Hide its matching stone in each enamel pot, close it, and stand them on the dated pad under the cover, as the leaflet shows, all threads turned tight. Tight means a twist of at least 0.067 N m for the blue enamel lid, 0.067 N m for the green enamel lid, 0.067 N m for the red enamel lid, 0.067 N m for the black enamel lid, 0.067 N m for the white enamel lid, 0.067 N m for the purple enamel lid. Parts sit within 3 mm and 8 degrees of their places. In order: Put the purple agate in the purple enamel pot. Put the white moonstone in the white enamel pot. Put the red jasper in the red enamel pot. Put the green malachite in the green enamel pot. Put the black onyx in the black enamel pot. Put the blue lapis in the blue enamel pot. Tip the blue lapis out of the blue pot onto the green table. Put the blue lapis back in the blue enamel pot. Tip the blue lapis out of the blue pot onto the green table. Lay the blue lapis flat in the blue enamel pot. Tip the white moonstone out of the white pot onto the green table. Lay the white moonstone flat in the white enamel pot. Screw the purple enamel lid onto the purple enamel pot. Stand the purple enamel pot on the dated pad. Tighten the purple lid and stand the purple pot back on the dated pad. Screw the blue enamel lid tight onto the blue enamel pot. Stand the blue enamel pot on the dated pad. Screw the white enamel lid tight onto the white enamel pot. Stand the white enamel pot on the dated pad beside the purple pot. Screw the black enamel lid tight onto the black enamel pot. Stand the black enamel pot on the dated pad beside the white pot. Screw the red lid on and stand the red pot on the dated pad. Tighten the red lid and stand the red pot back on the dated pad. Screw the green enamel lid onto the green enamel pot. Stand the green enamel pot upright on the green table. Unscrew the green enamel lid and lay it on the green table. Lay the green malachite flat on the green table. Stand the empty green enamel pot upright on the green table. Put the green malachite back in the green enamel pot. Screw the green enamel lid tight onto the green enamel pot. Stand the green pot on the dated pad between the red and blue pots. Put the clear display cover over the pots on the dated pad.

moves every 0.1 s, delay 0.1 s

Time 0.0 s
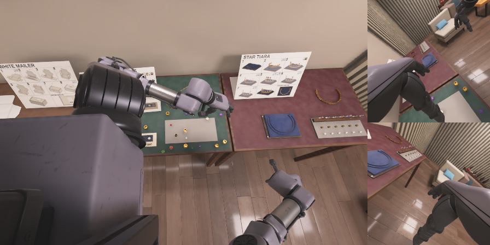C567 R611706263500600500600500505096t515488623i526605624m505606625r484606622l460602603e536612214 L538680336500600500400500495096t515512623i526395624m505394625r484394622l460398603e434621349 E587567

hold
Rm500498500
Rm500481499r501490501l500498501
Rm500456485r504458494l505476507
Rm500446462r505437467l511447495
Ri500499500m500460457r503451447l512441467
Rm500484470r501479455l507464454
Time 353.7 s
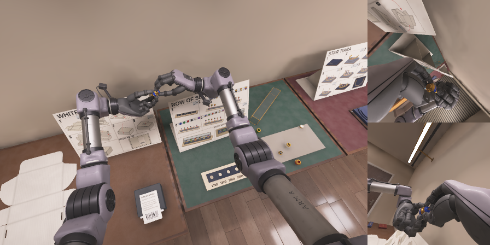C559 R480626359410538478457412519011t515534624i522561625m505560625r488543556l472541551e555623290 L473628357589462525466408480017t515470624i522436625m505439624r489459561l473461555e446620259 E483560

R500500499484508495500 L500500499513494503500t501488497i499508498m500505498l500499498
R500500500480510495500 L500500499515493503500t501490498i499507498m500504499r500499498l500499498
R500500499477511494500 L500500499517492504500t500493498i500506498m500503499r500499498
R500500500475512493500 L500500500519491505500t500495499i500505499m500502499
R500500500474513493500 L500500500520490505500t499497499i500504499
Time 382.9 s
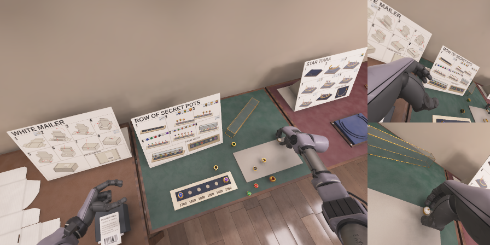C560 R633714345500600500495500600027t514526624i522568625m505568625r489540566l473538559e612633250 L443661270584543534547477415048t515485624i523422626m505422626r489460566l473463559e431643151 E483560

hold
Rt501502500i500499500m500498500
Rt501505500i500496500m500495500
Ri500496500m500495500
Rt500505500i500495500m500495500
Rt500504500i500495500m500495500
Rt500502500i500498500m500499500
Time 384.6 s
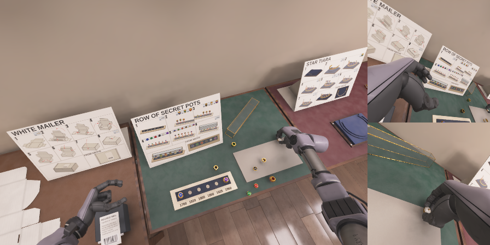C560 R633714345500600500495500600012t515534624i522561625m505561625r489541559l473538554e612633250 L443661270584543534547477415048t515485624i523422626m505422626r489460566l473463559e431643151 E483560

R494482493
R486481484r500501498l500501498
R474484473
R466489466
R461491462t500510497r500501500l500501499
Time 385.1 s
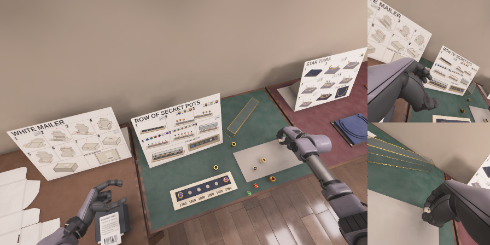C560 R627706339501600500495500600012t516534624i522561625m505560625r488542556l472539551e620631238 L443661270584543534547477415048t515485624i523422626m505422626r489460566l473463559e431643151 E483560

R460493461
R462496463
R465499465
R473504473
R481507481
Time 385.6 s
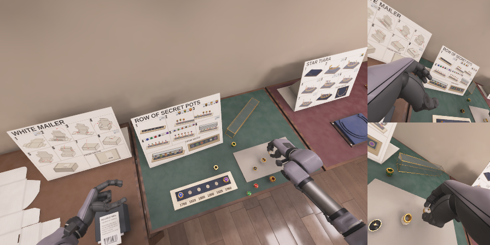C560 R608703320500600500495500600012t515534624i522561625m505560625r488543556l472540551e624629219 L443661270584543534547477415048t515485624i523422626m505422626r489460566l473463559e431643151 E483560

R490505491
R496502497
R500500500
hold
hold
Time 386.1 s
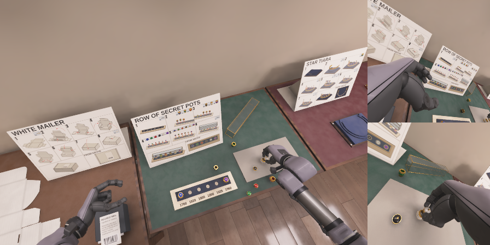C560 R603705315500600500495500600012t515534624i522561625m505560625r488543556l472540551e622631215 L443661270584543534547477415048t515485624i523422626m505422626r489460566l473463559e431643151 E483560

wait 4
R500503500
R499506499
R499507499
R499506499
R500505500
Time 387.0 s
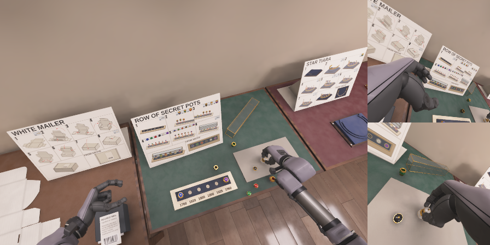C560 R603706315500600500495500600012t515534624i522561625m505560625r488543556l472540551e620633214 L443661270584543534547477415048t515485624i523422626m505422626r489460566l473463559e431643151 E483560

R500504500
hold
R500502500
Rt502510497m500496499
hold
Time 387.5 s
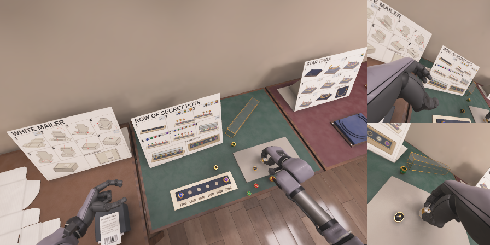C560 R603708315500600500495500600012t515534624i522561625m505560625r488543556l472540551e619634214 L443661270584543534547477415048t515485624i523422626m505422626r489460566l473463559e431643151 E483560

hold
hold
R500502500t501508498i500496499m500497499
R500503500t501507498
Rt501506498i500497499
R500503499m500498499l500500501
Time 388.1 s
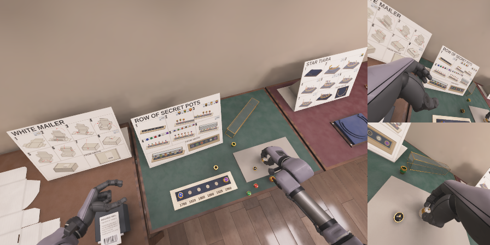C560 R603708315500600500495500600012t515534624i522561625m505561625r488543556l472540550e618634214 L443661270584543534547477415048t515485624i523422626m505422626r489460566l473463559e431643151 E483560

Rr500499501
Rt501506499
Ri500498500m500498500l500500501
R500502500500501500500t501508498i500496499m500497499r500500501l500499502
R500502500500503500500t502517494i499492497m500493497r500500502
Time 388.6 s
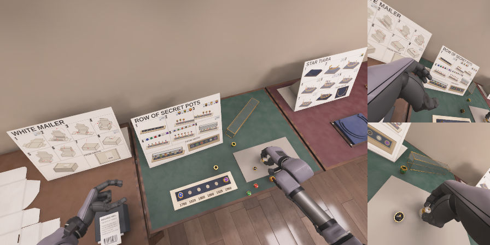C560 R603709315500600500495500600013t515533624i522561625m505561625r488542557l472540552e618634214 L443661270584543534547477415048t515485624i523422626m505422626r489460566l473463559e431643151 E483560

R500501500500506500500t503524491i499488496m500489496r500500501l500499500
R500501500500510500500t502523491m500490496r500500499l500501499
R499501500500514500500r500501498l500501498
R499501499500515500500t502521491
R500500499500514500500t503520492i499489496
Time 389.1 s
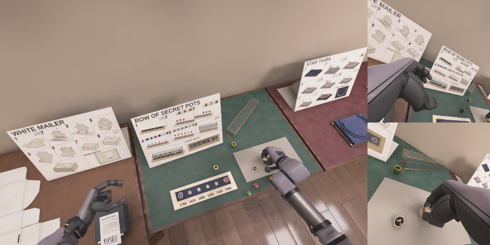C560 R603709315500600500511500599011t515535624i522561625m505560625r488543557l472540552e615637213 L443661270584543534547477415048t515485624i523422626m505422626r489460566l473463559e431643151 E483560

R500496499500509500500t502518493i499490497m500491496r500500499
R500492500
R500489501t502517494
R499488501i499490497m500492497
R498488500500498500500t502516495i499491497
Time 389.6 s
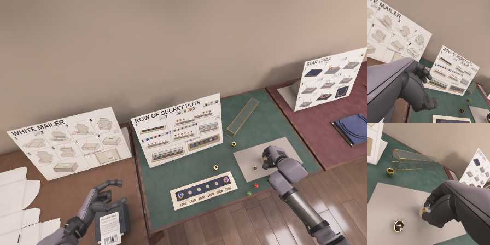C560 R603705315500600501522499598011t515535624i522561625m505560625r488543556l472540551e614637213 L443661270584543534547477415048t515485624i523422626m505422626r489460566l473463559e431643151 E483560

R496488501500495500500
R494489502500494500500t502515495i499492497m500493497
R493490503500493500500t501514495
R492492502500493500500m500494497
R491492503500492500500t501513495
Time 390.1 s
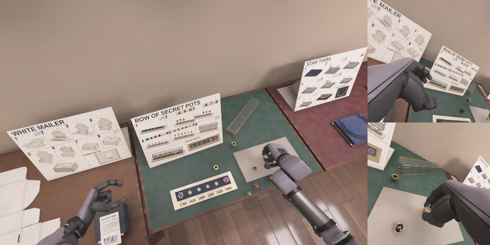C560 R600700315500600501513499599011t515534624i522561625m505560625r488543556l472540551e618634213 L443661270584543534547477415048t515485624i523422626m505422626r489460566l473463559e431643151 E483560

R491493503500492500500t501514495
R490493504500491501500t502516494m500493497
R490494503500491501500t502519494i499491497m500492497
R490494503500490500500t502519493i499490497m500491496
R490495503500490500500t502519493
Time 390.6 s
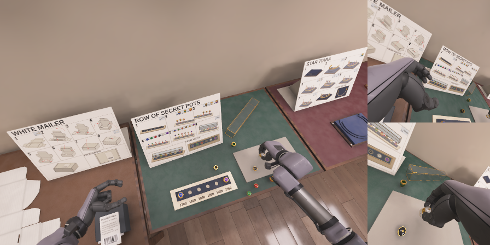C560 R595697317500600501497499600011t515535624i522561625m505560625r488543556l472540551e620633215 L443661270584543534547477415048t515485624i523422626m505422626r489460566l473463559e431643151 E483560

R489495504500491500500t502518493
R489495504500491500500
R489495503500490500500t502516494i499491496m500492496
R490496503500490500500
R490496503500490500500t502516495i499491497m500492497
